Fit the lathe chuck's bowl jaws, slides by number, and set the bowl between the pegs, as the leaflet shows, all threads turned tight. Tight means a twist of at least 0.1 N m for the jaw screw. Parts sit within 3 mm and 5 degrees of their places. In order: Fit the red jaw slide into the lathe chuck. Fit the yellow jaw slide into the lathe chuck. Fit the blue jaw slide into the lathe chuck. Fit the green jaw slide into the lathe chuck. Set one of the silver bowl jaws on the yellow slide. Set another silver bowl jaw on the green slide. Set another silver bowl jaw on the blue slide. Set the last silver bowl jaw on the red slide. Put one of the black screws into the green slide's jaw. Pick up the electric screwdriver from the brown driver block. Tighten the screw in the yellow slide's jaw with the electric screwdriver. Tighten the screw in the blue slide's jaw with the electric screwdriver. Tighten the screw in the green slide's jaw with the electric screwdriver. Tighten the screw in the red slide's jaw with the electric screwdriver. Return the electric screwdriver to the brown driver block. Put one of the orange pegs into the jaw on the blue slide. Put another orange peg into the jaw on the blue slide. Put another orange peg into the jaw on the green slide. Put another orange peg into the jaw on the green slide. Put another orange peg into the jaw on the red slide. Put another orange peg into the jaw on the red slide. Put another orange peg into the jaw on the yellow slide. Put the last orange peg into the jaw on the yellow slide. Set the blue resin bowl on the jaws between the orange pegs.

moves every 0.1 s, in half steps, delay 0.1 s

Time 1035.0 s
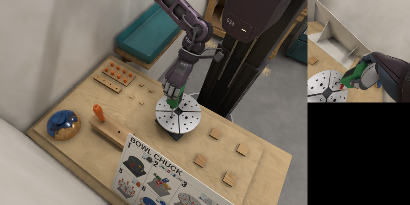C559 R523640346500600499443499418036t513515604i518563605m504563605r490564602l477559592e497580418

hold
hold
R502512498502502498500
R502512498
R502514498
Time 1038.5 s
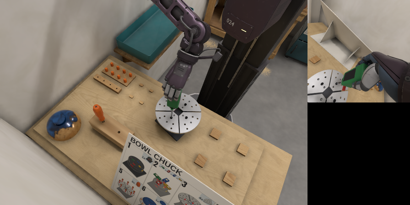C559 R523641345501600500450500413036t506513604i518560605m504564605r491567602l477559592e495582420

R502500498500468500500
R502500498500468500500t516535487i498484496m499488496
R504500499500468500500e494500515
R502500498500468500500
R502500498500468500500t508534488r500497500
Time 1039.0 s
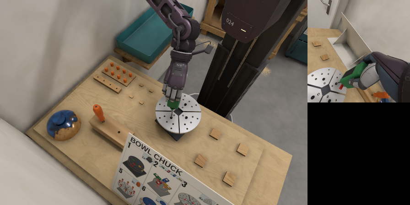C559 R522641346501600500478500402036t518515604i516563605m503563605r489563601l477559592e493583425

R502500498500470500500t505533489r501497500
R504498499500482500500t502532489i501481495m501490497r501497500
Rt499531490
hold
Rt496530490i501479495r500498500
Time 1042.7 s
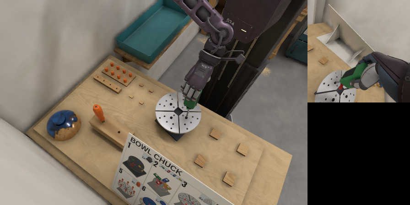C559 R538640345499600503444502417036t512514605i518562605m504562605r490562602l477559592e506572408

R502512500502502500500
Rm500491498r500494498
R502514500
hold
R502512500t502534489r501495499
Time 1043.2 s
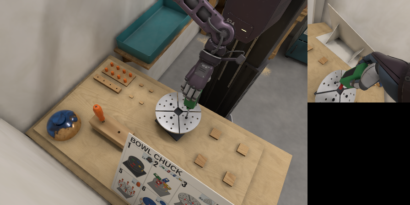C559 R538640345499600502443501418036t512514604i518562605m503562605r489562601l477559592e506572408

hold
hold
R500512500
R502514500502502500500
hold
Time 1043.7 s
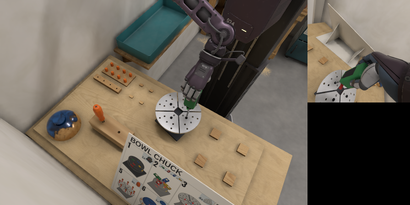C559 R538641345499600502443501418036t512514604i518562605m503562605r490563601l477559592e506572408

R502512500
hold
R500512500
R500512500502502498500
hold
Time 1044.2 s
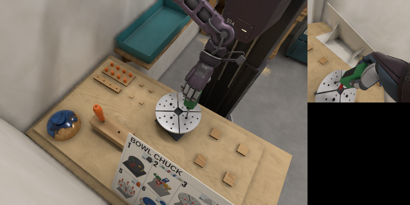C559 R538641345498600503442501418036t512514604i518562605m503563605r490563601l477559592e506572408

R502514500
hold
R502512500
Rt503534489i499485497r500495499
R500512500500502500500
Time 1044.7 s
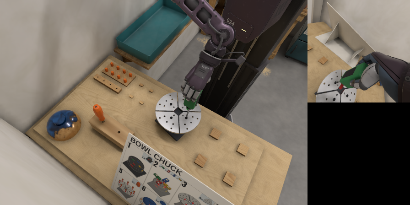C559 R538641345499600503442502419036t512514604i518562605m503563605r490563601l477559592e506573407

hold
R502512500
R502514500
hold
hold
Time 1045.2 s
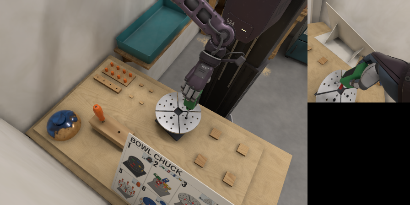C559 R538641345499600502441501419036t514514604i517563605m503563605r490562601l477559592e506573407

R500512500502502500500
hold
R500512500
R498498498500500500500t515536489i500490498r499493498
Rt520536489i500492498
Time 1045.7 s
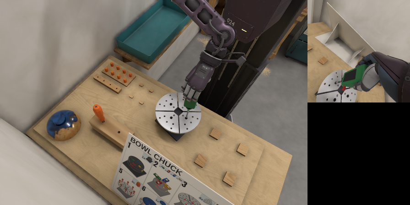C559 R538642345499600502441501419036t501513603i518558605m504563605r491567602l477559592e506573407

hold
Rt520537488i499491498r498493499
Rt521537488
R502500498502496500500
R502500500502482500500t522537488m499489497
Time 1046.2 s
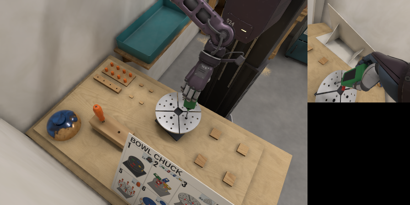C559 R538641345499600502443501418036t504513604i518559605m504563605r491567601l477559592e506573408

R502500500500470500500
R502500500500464500500
R502500498500462500500t518536487i498487497r498493499
R502500498500460500500e485504522
R502500498500462500500i499484496
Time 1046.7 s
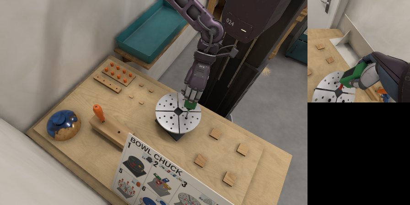C559 R538641345498600502469501405036t516514605i518563606m504563605r489563601l477559592e502575413

R502500498500462500500t508534488r500495499
R502500498500470500500t504533489i500482496
R502500500500484500500t500532489i500481495r501496499
R504500501t497531490i500480495
hold
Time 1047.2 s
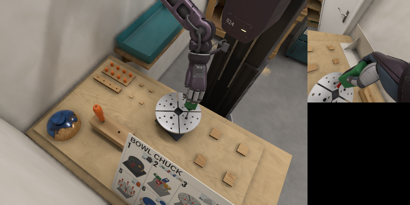C559 R537641345498600501494501400034t524516604i517564606m503562605r489559600l477559592e499576417

Rt494531490
R504498501
R504486501t493531490
R504472501
R503462506500508502500
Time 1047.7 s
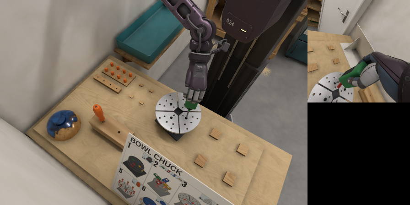C559 R538640345498600501493501400035t520515605i517564606m503562605r489560601l477559592e499575417

R504462515502516502500t495532489i500481495e511466509
R505470525502528502500e513466508
R506480533502536502500e513468506
R505488537502540502500t495532489r501496499e514474500
R505496539504542503500e515478494
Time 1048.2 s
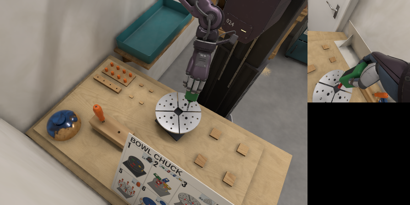C559 R538634350498600502474502403036t517515605i517564605m503563605r488561601l477559592e501568419

R505502539504542503500e515480490
R505510537504540503500e522476487
R505516527502530500500e524476487
R504518517502520500500e520482486
R503514508502510500500e511492491
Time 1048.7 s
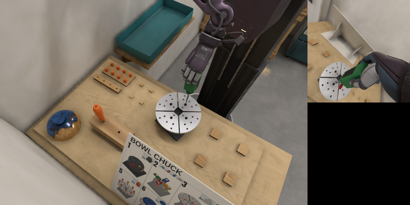C559 R538635358498600505447503415036t514515605i517563605m503563605r489562601l477559592e505563417

R503506504t497533489i500483496m501489496
hold
R504498501500500500500
hold
hold
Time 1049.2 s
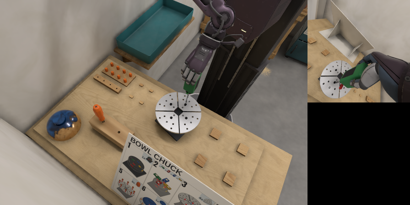C559 R538637359498600506443504418036t512515605i517563605m503563605r489563601l477559592e507562416

hold
R502500498
R499504496
R499510496
R500512498500502500500
R502514500
